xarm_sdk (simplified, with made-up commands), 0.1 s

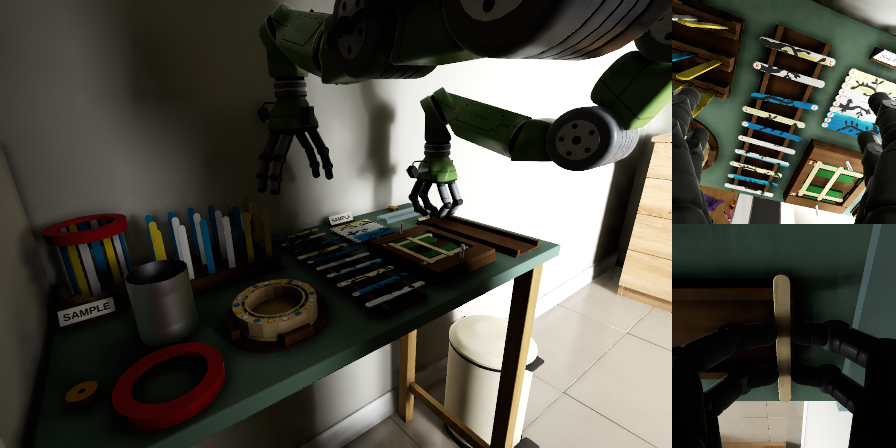R 541 -188 11, 0 0 -100, 100 4 0, 8, tips 18 -12 130, 18 12 131, -18 12 130, -18 -12 130. L 588 151 147, 0 0 -100, 32 -95 0, 126, tips 18 74 147, 18 -74 147, -18 -74 147, -18 74 147. Base. Camera -18 440 280, 81 -50 -33, -54 -84 -4
right.set_servo_cartesian([540.6, -188.0, 11.0, -179.9, 0.0, 92.4])
right.set_gripper_position(55)
right.move_thumb(18.4, -11.7, 130.1)
right.move_index(18.4, 12.5, 130.6)
right.move_middle(-18.4, 12.4, 130.4)
right.move_ring(-18.4, -12.3, 130.5)
left.set_servo_cartesian([588.2, 151.3, 147.0, 180.0, 0.1, 18.5])
left.set_gripper_position(850)
left.move_thumb(18.4, 74.0, 146.6)
left.move_index(18.4, -74.1, 146.5)
left.move_middle(-18.4, -74.1, 146.5)
left.move_ring(-18.4, 74.1, 146.5)
base.move(0.0, 0.0, 0.0)

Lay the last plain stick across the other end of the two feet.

right.set_servo_cartesian([540.3, -188.2, 9.3, -179.9, 0.0, 92.4])
right.set_gripper_position(5)
right.move_thumb(18.4, -7.7, 130.1)
right.move_index(18.4, 7.5, 130.6)
right.move_middle(-18.4, 7.4, 130.4)
right.move_ring(-18.4, -7.3, 130.5)
left.set_servo_cartesian([588.3, 151.2, 146.9, 180.0, 0.0, 18.5])
base.move(-0.1, 0.0, 0.0)
